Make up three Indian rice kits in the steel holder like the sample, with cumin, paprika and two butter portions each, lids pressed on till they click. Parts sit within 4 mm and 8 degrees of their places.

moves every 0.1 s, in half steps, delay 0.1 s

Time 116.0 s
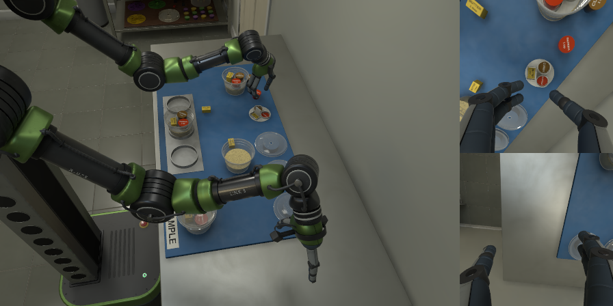C551 R546694333500600500463500593126t500425646i512574647m488574647e458668353 L534708498500600500578500562040t500529645i512472647m488472647e436670475

R498554499e504554500 L497554501e504554500
R498548499e506552501 L497548501e506552501
R497538501e506546501 L497538501e506546501
R497524501e506530501 L498524499e506530501
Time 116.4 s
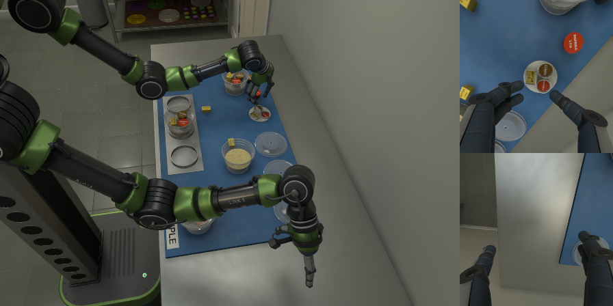C551 R546703333500600500463500593126t500425646i512574647m488574647e458677353 L533717498500600500578500562040t500529645i512472647m488472647e436679475

R497510501
hold
hold
hold
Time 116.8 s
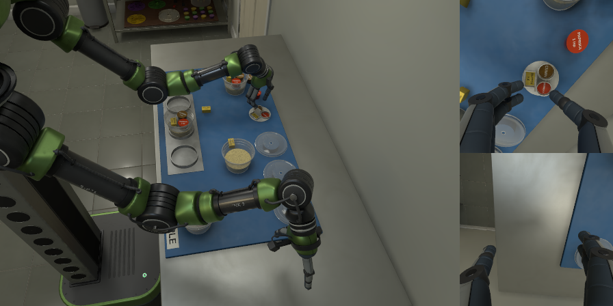C551 R546706333500600500464500593126t500425646i512574647m488574647e458681353 L534720498500600500578500562040t500529645i512472647m488472647e436684475

L497512501t500496500i500506499m500505500
L498524499
L498526499t500496500i500506500m500505500
L498518499t500496500m500504500
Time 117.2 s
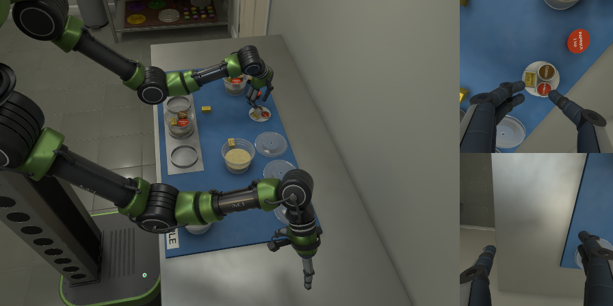C551 R546706333500600500463500593126t500425646i512574647m488574647e458681353 L533722498500600500578500562034t500527645i512475646m488475647e436684474

Lt500498500i500501500m500502500
Lt500495499i500504499m500505499
Lt500499500i500502500m500501500
Lt500497499i500504499m500503499
Lt500500501i500499500m500498500
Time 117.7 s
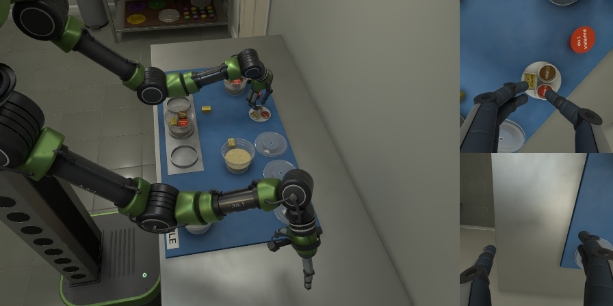C551 R546706333500600500463500593126t500425646i512574647m488574647e458681353 L534724497500600500578500562024t500522645i512480646m488480646e435684474

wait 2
L498512499
L496526498501502498500
L496534498
L496532498
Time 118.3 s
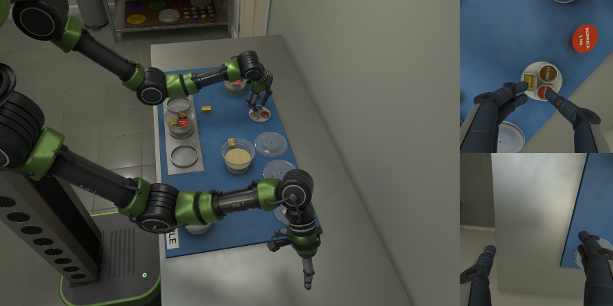C551 R546706333500600500463500593126t500425646i512574647m488574647e458681353 L534727497500600500578500562026t500522646i512479646m488479646e435685474

L498524499
L497516501
L497510501
hold
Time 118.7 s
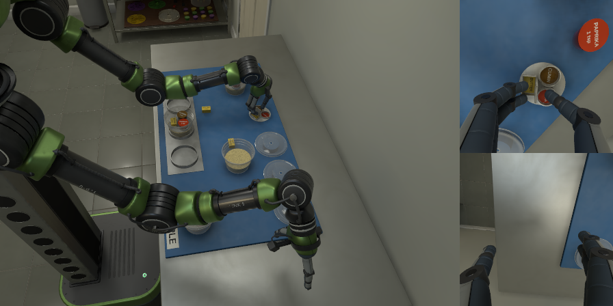C551 R546706333500600500463500593126t500425646i512574647m488574647e458681353 L534731497500600500579500562026t500522646i512479646m488479646e434685474

hold
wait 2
Lt500495500i500504501m500504501
hold
Lt500494500i500505500m500505500
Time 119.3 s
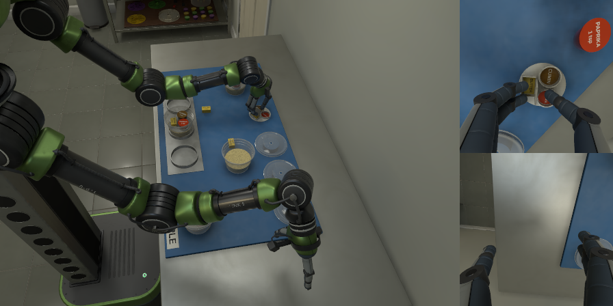C551 R546706333500600500463500593126t500425646i512574647m488574647e458681353 L534731497501600500579500562025t500521646i512480646m488479646e434685474

Lt500494500i500506500m500506500
Lt500494500i500506500m500506500
Lt500494500i500506500m500506500
Lt500494500i500506500m500506500
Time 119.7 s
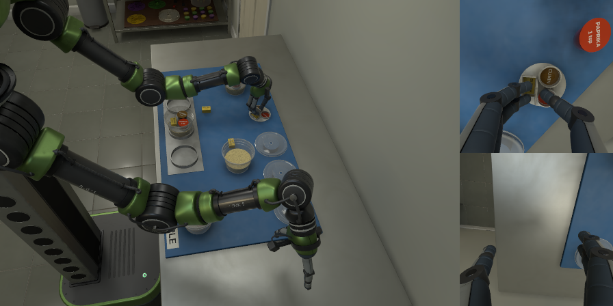C551 R546706333500600500463500593126t500425646i512574647m488574647e458681353 L534731497501600500579500562011t500514646i512486647m488485647e434685474

Lt500494500i500506500m500506500
Lt500495500i500506500m500506500
Lt500498499i500502499m500502499
Lt500495497i500504497m500504497
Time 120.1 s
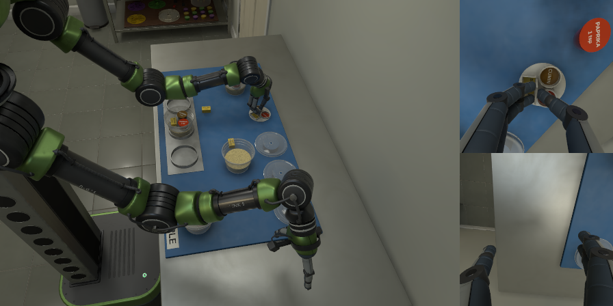C551 R546706333500600500463500593126t500425646i512574647m488574647e458681353 L534731497501600500579500562000t500508646i512491648m488491648e434685474

Lt500491495i500507496m500507496
Lt500489494i500509496m500508496
Lt500490495
hold
